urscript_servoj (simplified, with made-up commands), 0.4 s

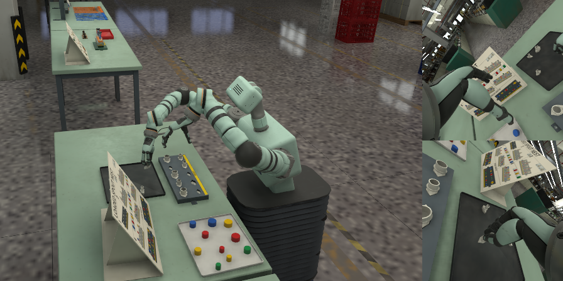R joints 108 72 -81 104 115 -57 18, 587 -133 84, 1 0 -100, 61 79 1, 1, tips 13 31 104, 18 40 105, 3 49 106. L joints 131 66 -64 104 132 -122 109, 522 122 302, 0 0 -100, -100 0 0, 81, tips 13 10 103, 18 -89 104, 3 -90 105. Torso joints 115. Base. Camera 909 1564 1056, -31 -84 -44, -95 32 4
right: servoj([1.8875, 1.2628, -1.4134, 1.8086, 2.0123, -0.9919, 0.3178])
right: rq_move(250)
right: set_thumb([0.013, 0.031, 0.104])
right: set_index([0.018, 0.040, 0.105])
right: set_middle([0.003, 0.049, 0.106])
left: servoj([2.2920, 1.1477, -1.1232, 1.8077, 2.2976, -2.1279, 1.9095])
left: rq_move(0)
left: set_thumb([0.013, 0.010, 0.103])
left: set_index([0.018, -0.089, 0.104])
left: set_middle([0.003, -0.090, 0.105])
set_torso([0.115])
set_base([0.000, 0.000, 0.0000])

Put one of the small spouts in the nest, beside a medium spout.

right: servoj([1.8071, 1.3078, -1.2855, 1.9587, 2.3523, -1.1178, -0.1684])
right: rq_move(255)
right: set_thumb([0.012, 0.037, 0.102])
right: set_index([0.017, 0.039, 0.104])
right: set_middle([0.004, 0.046, 0.104])
left: servoj([2.2797, 1.1466, -1.1223, 1.8103, 2.2878, -2.1208, 1.9061])
set_torso([0.117])
set_base([0.000, 0.000, -0.0001])
